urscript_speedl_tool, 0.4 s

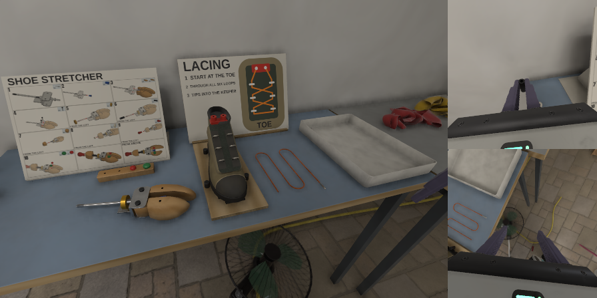R 375 282 202, 13 94 32, 53 20 -82, 84. L -773 289 470, -20 50 84, 97 0 23, 15. Base. Head 4 36. Camera 427, 0 58 81, 100 0 0

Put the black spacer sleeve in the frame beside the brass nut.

speedl(in_tool([-0.001, -0.001, -0.001, 0.00, 0.00, 0.00]), a=5) # right
rq_move(88) # right
speedl(in_tool([-0.003, -0.002, 0.000, 0.00, 0.00, 0.00]), a=5) # left
rq_move(255) # left
set_base([0.000, 0.000, 0.429])
set_head([0.00, 0.00])
